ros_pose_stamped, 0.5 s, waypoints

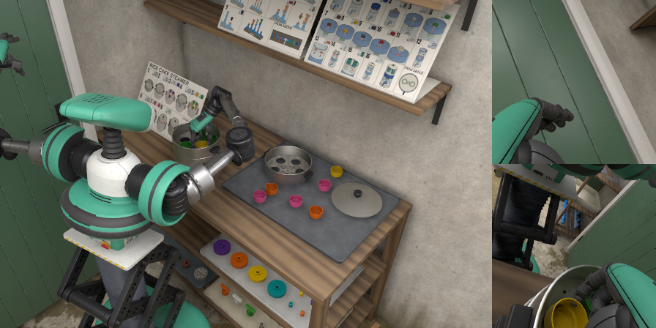R 482 -22 978, -1 -1 -100, -84 54 0, 27, tips 16 17 124, 16 73 125, 7 45 63, -10 43 56, -22 42 51. L 150 471 1383, 72 30 -62, -44 -49 -75, 96, tips 15 12 123, 21 -106 124, 4 -106 125, -13 -107 122, -28 -104 102. Base. Camera -699 -896 2052, 68 38 -63, 49 -87 0
right_pose: {position: {x: 0.4817, y: -0.0224, z: 0.9778}, orientation: {x: 0.479, y: -0.878, z: 0.002, w: 0.006}}
right_gripper: {position: 0.0271}
right_thumb: {thumb_x: 0.0162, thumb_y: 0.0170, thumb_z: 0.1244}
right_index: {index_x: 0.0156, index_y: 0.0731, index_z: 0.1251}
right_middle: {middle_x: 0.0067, middle_y: 0.0450, middle_z: 0.0628}
right_ring: {ring_x: -0.0100, ring_y: 0.0429, ring_z: 0.0558}
right_little: {little_x: -0.0219, little_y: 0.0421, little_z: 0.0507}
left_pose: {position: {x: 0.1496, y: 0.4715, z: 1.3825}, orientation: {x: -0.812, y: 0.389, z: -0.288, w: 0.325}}
left_gripper: {position: 0.0960}
left_thumb: {thumb_x: 0.0151, thumb_y: 0.0120, thumb_z: 0.1231}
left_index: {index_x: 0.0211, index_y: -0.1057, index_z: 0.1242}
left_middle: {middle_x: 0.0040, middle_y: -0.1062, middle_z: 0.1253}
left_ring: {ring_x: -0.0125, ring_y: -0.1069, ring_z: 0.1215}
left_little: {little_x: -0.0281, little_y: -0.1044, little_z: 0.1022}
base: {forward: 0.0000, left: 0.0000, turn_left: 0.000}

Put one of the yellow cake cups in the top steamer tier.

right_pose: {position: {x: 0.4810, y: -0.0229, z: 0.9642}, orientation: {x: 0.479, y: -0.878, z: 0.002, w: 0.005}}
right_gripper: {position: 0.0117}
right_thumb: {thumb_x: 0.0172, thumb_y: 0.0312, thumb_z: 0.1223}
right_index: {index_x: 0.0163, index_y: 0.0601, index_z: 0.1230}
right_middle: {middle_x: 0.0067, middle_y: 0.0450, middle_z: 0.0627}
right_ring: {ring_x: -0.0101, ring_y: 0.0432, ring_z: 0.0557}
right_little: {little_x: -0.0215, little_y: 0.0421, little_z: 0.0506}
left_pose: {position: {x: 0.1490, y: 0.4713, z: 1.3825}, orientation: {x: -0.812, y: 0.389, z: -0.288, w: 0.326}}
base: {forward: 0.0000, left: 0.0001, turn_left: 0.000}
